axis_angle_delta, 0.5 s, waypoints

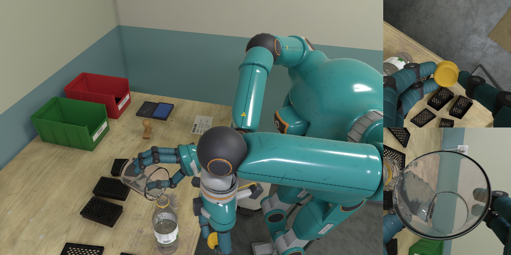R 615 232 253, 96 5 -27, 26 7 96, 68, tips 0 -46 145, 12 40 146, -12 38 146. L 486 414 253, 0 0 -100, -15 99 0, 22, tips 0 20 145, 12 -20 146, -12 -17 146. Camera 567 709 778, -10 -77 -63, -99 14 -1

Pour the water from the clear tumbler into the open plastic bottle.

right position: -0.1 0.1 0.2; rotation: -0.76 -0.65 -0.01 2.9; gripper: 5.3; thumb: 0.0 1.6 -0.2; index: 0.0 -1.2 -0.2; middle: 0.0 -1.2 -0.2
left position: 0.0 0.0 0.0; rotation: -0.66 0.12 -0.75 0.6; gripper: 0.8; thumb: 0.0 -1.3 -0.4; index: 0.0 1.0 -0.4; middle: 0.0 1.0 -0.3
